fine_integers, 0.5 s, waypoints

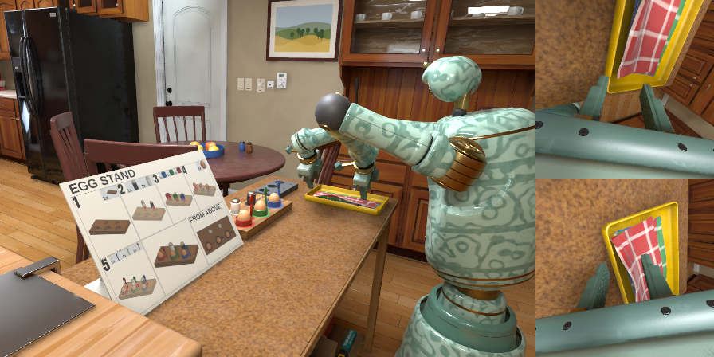R 588 -62 876, 1 -57 -82, 1 -82 57, 42. L 384 -63 873, 1 -57 -82, 1 -82 57, 42. Base. Camera 105 1162 1252, 47 -84 -28, -87 -50 4
58824,-6150,87572,25409,120,158,4204,38423,-6327,87308,25399,155,154,4181,0,0,0

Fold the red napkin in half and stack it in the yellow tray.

59012,-5034,89554,26829,96,78,4904,38247,-5182,89467,26927,62,154,4981,-1,-17,-1
